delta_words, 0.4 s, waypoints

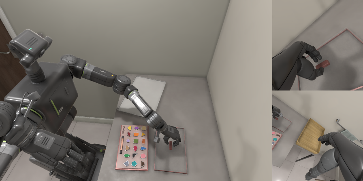R -232 521 247, 0 100 0, 98 0 -19, 96, tips 15 -12 123, 21 106 124, 4 106 125, -13 107 122, -28 104 102. L 163 961 534, 0 100 0, -99 0 12, 22, tips 15 -28 124, 24 -65 125, 7 -66 125, -10 -40 66, -21 -39 60. Base. Camera 1019, -3 70 71, 100 4 0

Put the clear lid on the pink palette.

R right 0 L right 2 down 23 away 2 tipaway 0 open 1t500500500i500501500m500500500r500500500l500500500 B500500500
